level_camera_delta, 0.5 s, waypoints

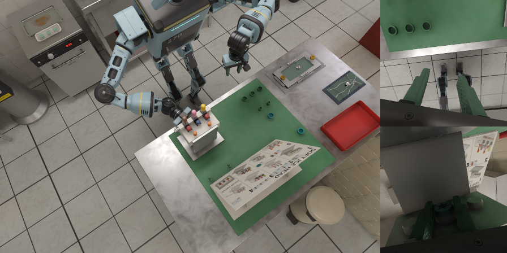R -22 1058 408, 75 0 -66, 66 0 75, 31. L 152 964 676, 0 100 1, -97 0 -25, 45. Base. Camera 1180, -6 93 38, 100 6 0

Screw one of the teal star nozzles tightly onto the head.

R500500500500499500515 L500500500 B500500500
